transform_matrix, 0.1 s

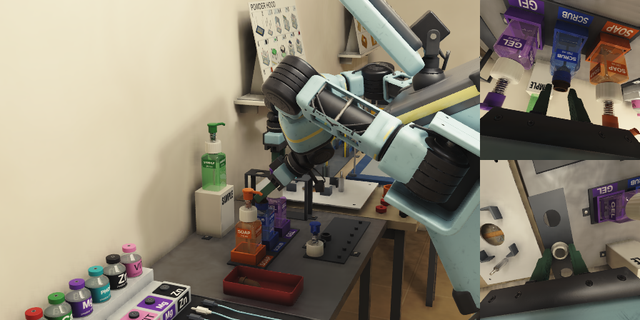R 573 -300 922, -1 1 -100, 1 100 1, 33. L 528 -53 929, 71 -1 -70, 1 100 -1, 32. Base. Camera -62 1424 1491, 39 -88 -28, -92 -40 -2
right matrix: -1.000 0.005 -0.006 0.573 0.005 1.000 0.005 -0.300 0.006 0.005 -1.000 0.922; gripper: 0.033
left matrix: -0.702 0.005 0.712 0.528 0.000 1.000 -0.008 -0.053 -0.712 -0.006 -0.702 0.929; gripper: 0.032
base: 0.000 0.000 0.000

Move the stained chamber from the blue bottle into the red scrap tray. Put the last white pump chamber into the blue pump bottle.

right matrix: -1.000 0.006 -0.007 0.573 0.006 1.000 0.003 -0.299 0.007 0.003 -1.000 0.922
left matrix: -0.701 0.005 0.714 0.528 -0.006 1.000 -0.012 -0.052 -0.714 -0.013 -0.700 0.927
